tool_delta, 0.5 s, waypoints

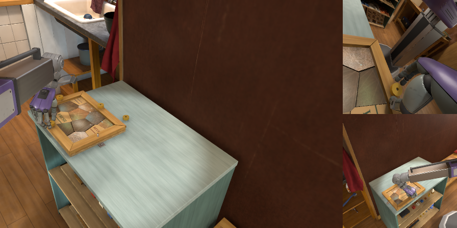R -409 666 806, 0 100 0, -14 0 -99, 33, tips 15 23 122, 24 71 123, 6 72 123, -8 31 78, -19 32 70. Base. Camera 719, 6 58 81, 100 -10 0

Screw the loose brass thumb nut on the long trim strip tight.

R500500500500500501490t500505500i500496500m500495500r500500500l501500500 B500500500
